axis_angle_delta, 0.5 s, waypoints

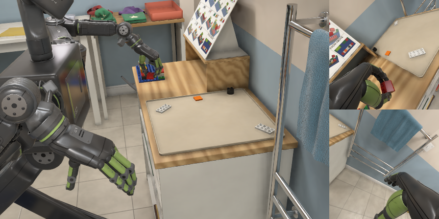R 240 -440 243, 0 0 -100, 100 0 0, 96, tips 15 -12 123, 21 106 124, 4 106 125, -13 107 122, -28 104 102. L 298 476 93, 1 -1 -100, -97 25 -1, 25, tips 15 -27 124, 24 -66 126, 7 -67 125, -10 -43 56, -22 -42 51. Base. Camera 391 -976 679, -3 88 -47, 100 0 -6

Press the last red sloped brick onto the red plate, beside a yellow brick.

right position: 0.0 0.0 0.0
left position: -2.8 11.3 -0.2; rotation: 0.02 -0.01 1.00 19.6; gripper: 1.0; thumb: 0.6 -4.1 -2.0; index: -0.3 2.3 -0.9; middle: -0.2 1.9 -0.9; ring: 0.0 0.0 0.0; little: 0.1 0.1 0.1
